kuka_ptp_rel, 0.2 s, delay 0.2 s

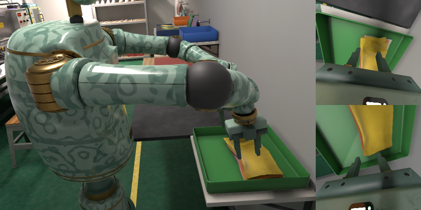R joints 96 20 -115 85 -114 74 -43, 520 -102 100, 15 -1 -99, 99 0 15, 48. L joints 82 22 -94 84 99 -91 2, 521 91 101, 16 0 -99, 99 -1 16, 47. Torso joints 437. Base. Camera 260 -745 583, -2 91 -42, 100 -2 -7

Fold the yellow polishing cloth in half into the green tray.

R: PTP_REL {A1 -0.03, A2 -1.15, A3 0.19, A4 -3.21, A5 2.27, A6 2.24, A7 -3.76}
L: PTP_REL {A1 0.35, A2 -0.98, A3 0.45, A4 -2.71, A5 3.12, A6 -1.80, A7 -1.41}
L: GRIP(49.7)
